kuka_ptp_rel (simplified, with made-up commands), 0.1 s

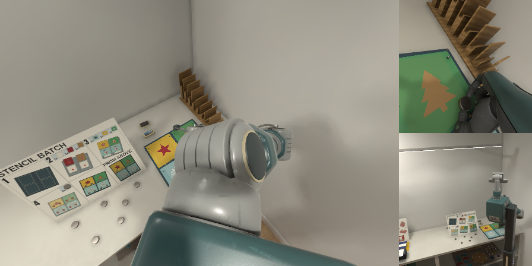R joints -40 35 16 96 1 -69 106, 173 -537 5, 1 0 -100, -17 -99 0, 14, tips 17 26 107, 17 66 109, 7 44 65, -10 42 57, -22 41 52. Torso joints 878. Base. Head -77 57. Camera 66 -74 786, 13 -53 -84, -97 -23 0

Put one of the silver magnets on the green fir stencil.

GRIP(17.7)
